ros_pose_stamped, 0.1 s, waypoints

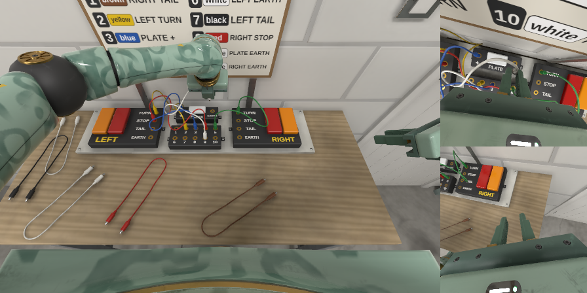R 388 -404 211, 56 25 -79, 42 -91 1, 26. L 603 36 146, 40 1 -92, 0 -100 -1, 11. Base. Head 0 57. Camera 107 -1 605, 54 0 -84, 0 -100 0
right_pose: {position: {x: 0.3876, y: -0.4040, z: 0.2111}, orientation: {x: -0.925, y: -0.203, z: -0.314, w: 0.064}}
right_gripper: {position: 0.0256}
left_pose: {position: {x: 0.6028, y: 0.0362, z: 0.1462}, orientation: {x: -0.979, y: -0.001, z: -0.202, w: 0.005}}
left_gripper: {position: 0.0107}
base: {forward: 0.0000, left: 0.0000, turn_left: 0.000}
head: {pan: 0.002, tilt: 1.000}

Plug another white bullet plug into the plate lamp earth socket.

right_pose: {position: {x: 0.3871, y: -0.4035, z: 0.2113}, orientation: {x: -0.925, y: -0.203, z: -0.314, w: 0.064}}
left_pose: {position: {x: 0.6194, y: 0.0292, z: 0.0949}, orientation: {x: -0.972, y: 0.000, z: -0.237, w: 0.002}}
left_gripper: {position: 0.0000}
base: {forward: 0.0000, left: -0.0007, turn_left: 0.000}
head: {pan: -0.005, tilt: 0.999}
